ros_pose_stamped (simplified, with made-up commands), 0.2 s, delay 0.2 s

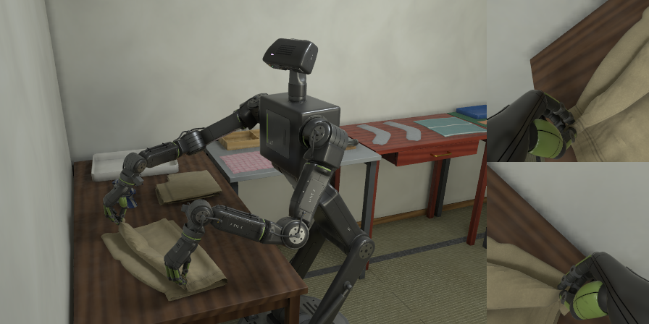R 646 -220 78, -11 1 -99, 99 0 -11, 0, tips 17 46 122, 24 56 126, 4 54 124, -12 50 122, -27 51 109. L 547 196 59, -20 0 -98, -98 1 20, 0, tips 17 -45 121, 23 -58 126, 4 -55 123, -12 -52 122, -28 -54 109. Base. Camera 895 1327 899, -41 -83 -37, -89 45 -1
right_pose: {position: {x: 0.6464, y: -0.2199, z: 0.0780}, orientation: {x: -0.707, y: -0.705, z: 0.035, w: 0.040}}
right_gripper: {position: 0.0000}
right_thumb: {thumb_x: 0.0169, thumb_y: 0.0456, thumb_z: 0.1216}
right_index: {index_x: 0.0243, index_y: 0.0564, index_z: 0.1262}
right_middle: {middle_x: 0.0042, middle_y: 0.0536, middle_z: 0.1244}
right_ring: {ring_x: -0.0123, ring_y: 0.0498, ring_z: 0.1216}
right_little: {little_x: -0.0275, little_y: 0.0510, little_z: 0.1093}
left_pose: {position: {x: 0.5471, y: 0.1961, z: 0.0589}, orientation: {x: 0.702, y: -0.705, z: -0.070, w: 0.074}}
left_gripper: {position: 0.0000}
left_thumb: {thumb_x: 0.0174, thumb_y: -0.0450, thumb_z: 0.1214}
left_index: {index_x: 0.0232, index_y: -0.0583, index_z: 0.1256}
left_middle: {middle_x: 0.0042, middle_y: -0.0546, middle_z: 0.1234}
left_ring: {ring_x: -0.0121, ring_y: -0.0521, ring_z: 0.1216}
left_little: {little_x: -0.0280, little_y: -0.0537, little_z: 0.1090}
base: {forward: 0.0000, left: 0.0000, turn_left: 0.000}

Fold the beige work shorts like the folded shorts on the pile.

right_pose: {position: {x: 0.6529, y: -0.2198, z: 0.0605}, orientation: {x: -0.708, y: -0.704, z: 0.033, w: 0.038}}
right_thumb: {thumb_x: 0.0183, thumb_y: 0.0664, thumb_z: 0.1107}
right_index: {index_x: 0.0199, index_y: 0.0389, index_z: 0.1190}
right_middle: {middle_x: 0.0049, middle_y: 0.0479, middle_z: 0.1214}
right_ring: {ring_x: -0.0123, ring_y: 0.0497, ring_z: 0.1216}
right_little: {little_x: -0.0274, little_y: 0.0510, little_z: 0.1093}
left_pose: {position: {x: 0.5500, y: 0.1955, z: 0.0500}, orientation: {x: 0.700, y: -0.705, z: -0.074, w: 0.081}}
left_thumb: {thumb_x: 0.0186, thumb_y: -0.0647, thumb_z: 0.1115}
left_index: {index_x: 0.0204, index_y: -0.0413, index_z: 0.1185}
left_middle: {middle_x: 0.0044, middle_y: -0.0506, middle_z: 0.1215}
left_ring: {ring_x: -0.0121, ring_y: -0.0529, ring_z: 0.1216}
left_little: {little_x: -0.0279, little_y: -0.0536, little_z: 0.1090}
